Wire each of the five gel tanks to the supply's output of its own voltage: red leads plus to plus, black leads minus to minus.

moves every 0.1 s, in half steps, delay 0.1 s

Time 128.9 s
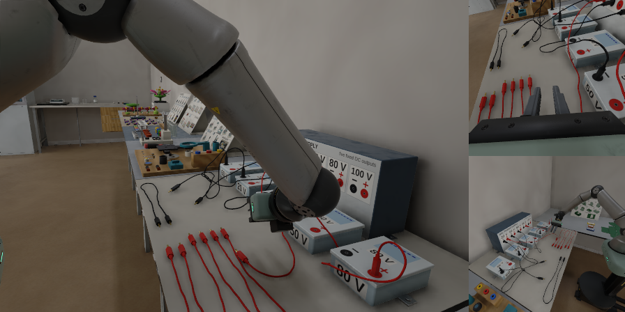C515 R515576391471559576594503533021e469482321

R490546443497470493500
R494534458499480494500
R497522472498488496500
R497510486498492499500
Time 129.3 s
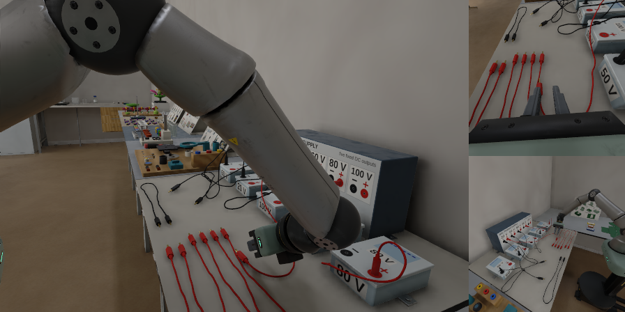C515 R514584381462561569588500548021e472488319

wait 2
R500500500
hold
R499502502
R493504507500502500500
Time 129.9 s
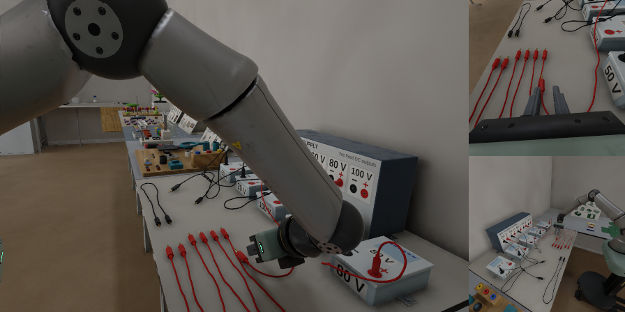C515 R513585381461561568587500550021e473488319

R484508513
R475514519499502497500
R470522523
R476526518500502500500
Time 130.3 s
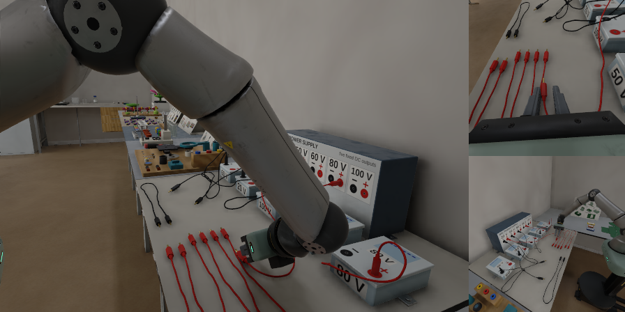C515 R508588385462562569587499548021e472487320

R486524510
R494518506500502500500
R499510502
R500504500
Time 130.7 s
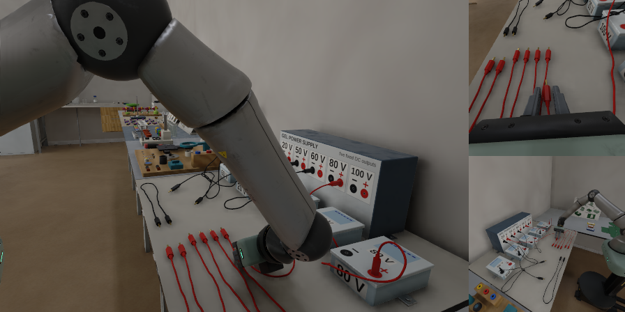C515 R506592386463562569588500547021e473489320

hold
R501502498500500500478
hold
hold
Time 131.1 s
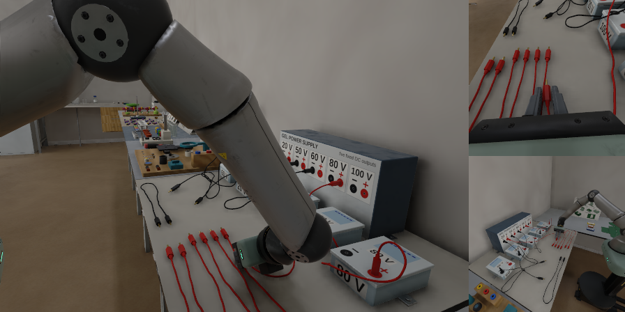C515 R506592386463561570588500547013e473489320

R500502500
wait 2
R500494500
R501486503498498499500
R501476513496496495500
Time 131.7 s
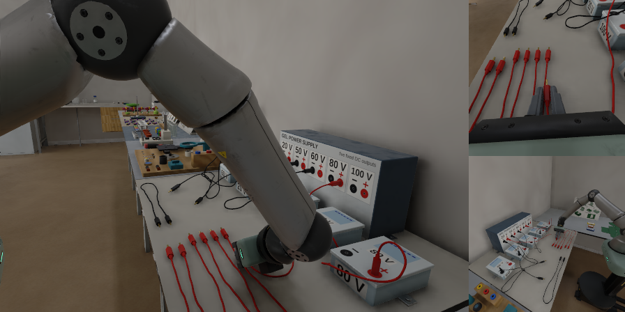C515 R506590386463562569588499548012e472488320

R503470524492494490500
R503470538488490482500
R504472548485486476500
R504474555483486475500
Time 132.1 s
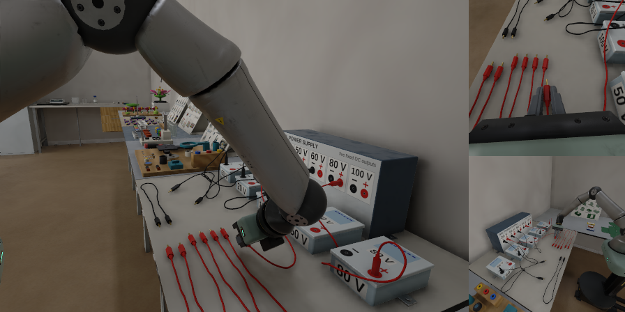C515 R507584394466572561583493555012e468480329

R505476561482484473500e474466557
R506478564481484471500
R507478562481484471500
R506478559480484472500
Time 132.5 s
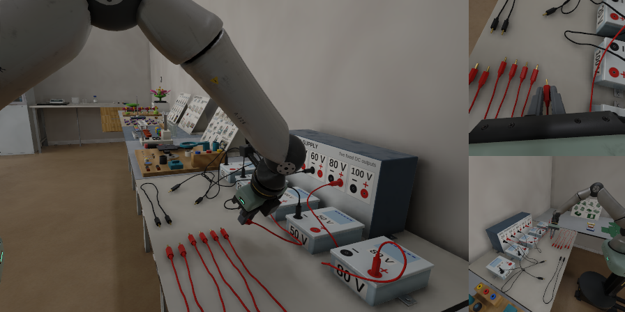C515 R509579408477586546574485566012e462473343

R505478561480484472500
R507478562481482471500
R505478561481482471500
R507478562481484471500
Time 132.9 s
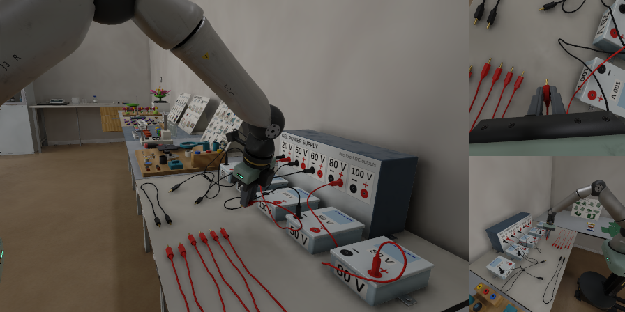C515 R510574421491595530560481578012e454469358

R507480562481484471500
R505484561481484471500
R504486563481484471500
R504492563480484472500
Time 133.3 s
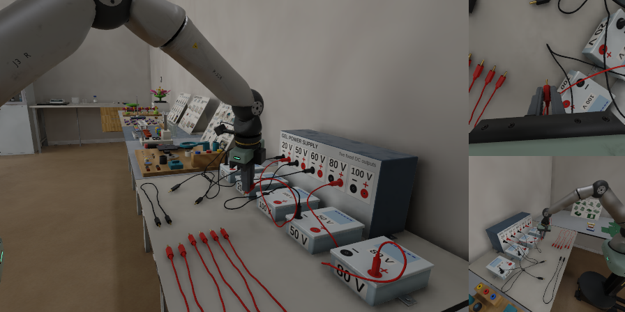C515 R511570435510598516545481587012e446470373

R504496563480484472500
R503498564481484471500
R502500566481482471500
R503500564481482471500
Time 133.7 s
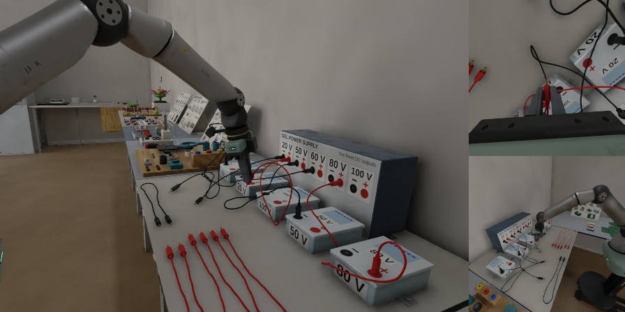C515 R512569450530595504530487595012e438476388

R503498564481484471500
R502496566481484471500
R503500564483484472500
R506504559483484475500
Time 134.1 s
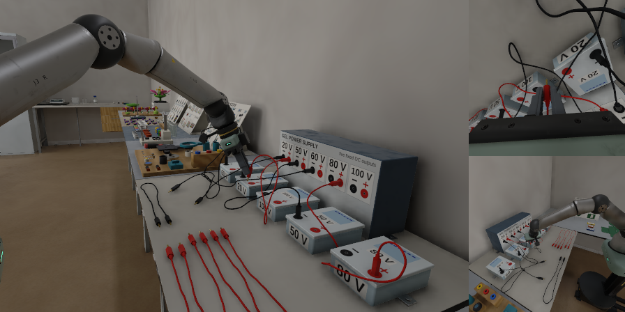C515 R513569464550587496516496599012e430486401

R507508550486486478500
R508514534489492483500
R508518520495496489500
R508516510499496494500
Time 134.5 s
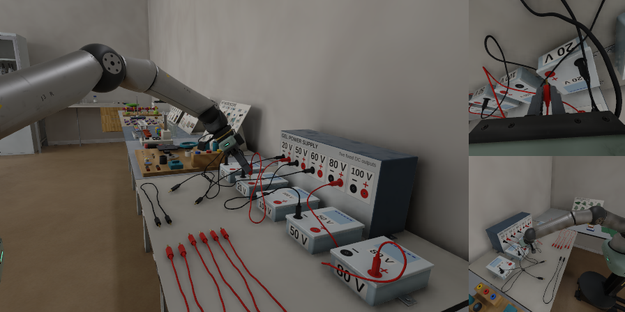C515 R514572472560579492509503600012e428497408

R506512502
hold
hold
hold
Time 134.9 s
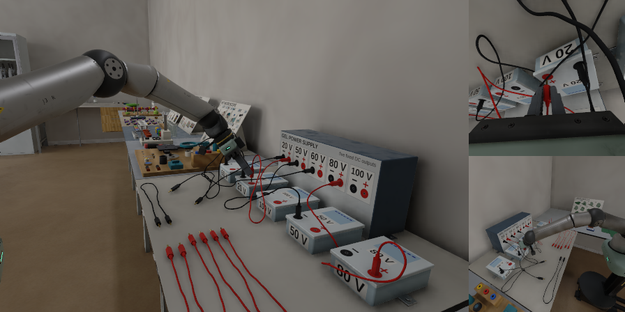C515 R515573473561579493508503600012e428498408

R501502503
R501504503
R501508503
R500510500
R500512500
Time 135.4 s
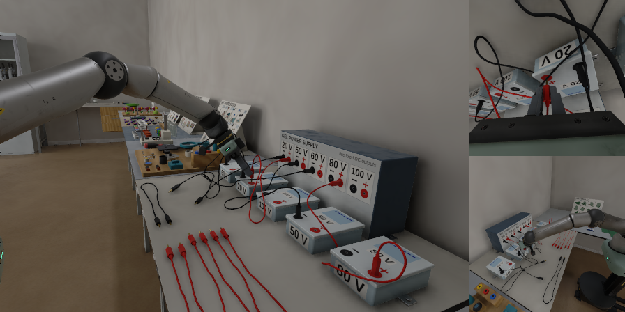C515 R515574473561579493508503600012e428500408

R500512500
hold
hold
hold
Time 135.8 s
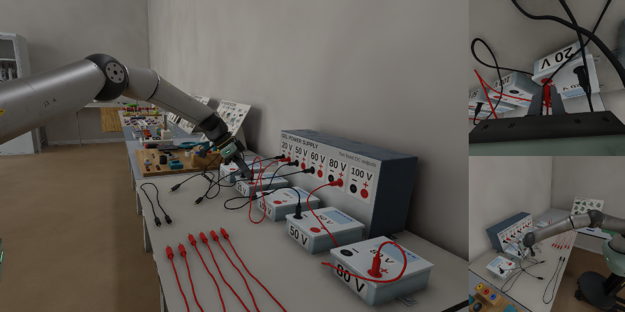C515 R515576473562578493508503600012e428500409

R500510500
R500518500
R498522499
R498522499499500502500
R497526498
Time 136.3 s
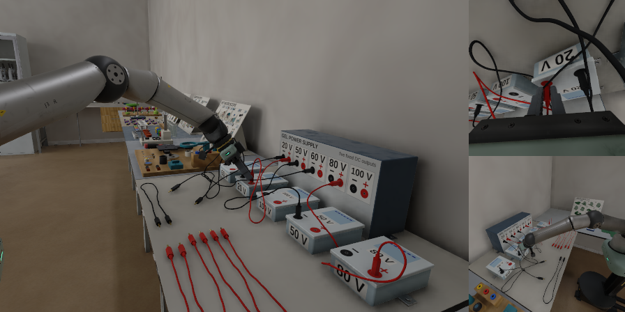C515 R515578473562578493508502600012e428501409

R498530496
R498526496
hold
R498514496
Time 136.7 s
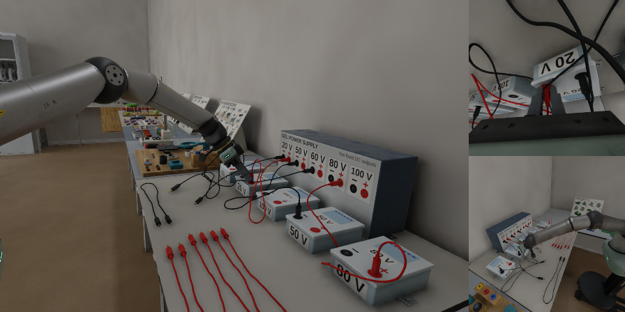C515 R515579473563578494507502600012e428502410

R499508497
R498502499
R500496500
R500494500
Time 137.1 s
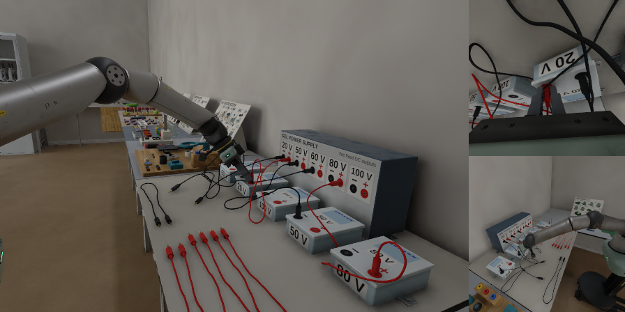C515 R515579473561579493508503600012e428502409

hold
R500494500501500498500
hold
hold
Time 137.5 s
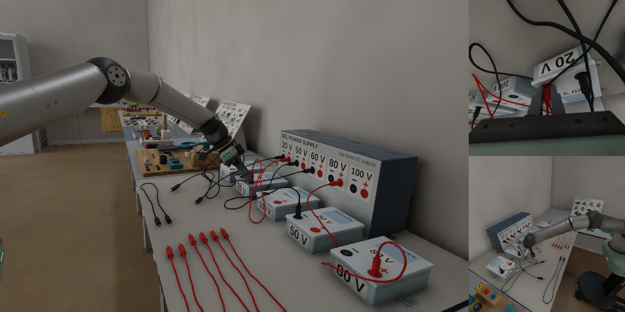C515 R515579473561579493508503600012e429502409

R500494500498500499510
R500494500499500497506
R498496499501500498500
hold
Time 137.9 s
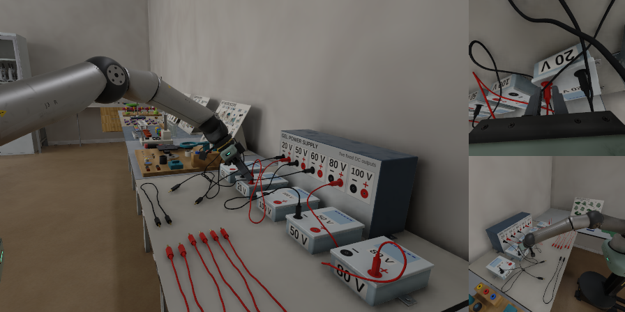C515 R515578473562579493508503600018e428501409

hold
R496498499
R491490499
R484482495502504504500
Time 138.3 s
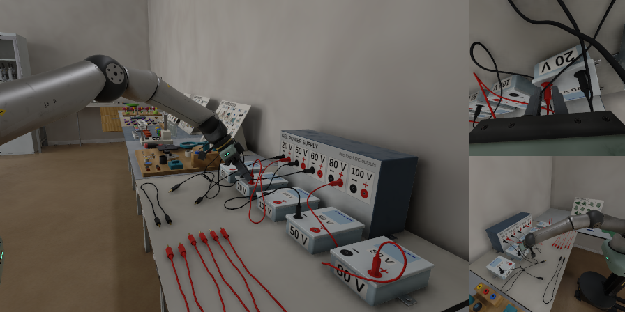C515 R514577473562579493508502600018e427500409

R482478488504506508500
R483480475509510511500
R485486461513514516500
R490490453516518523500
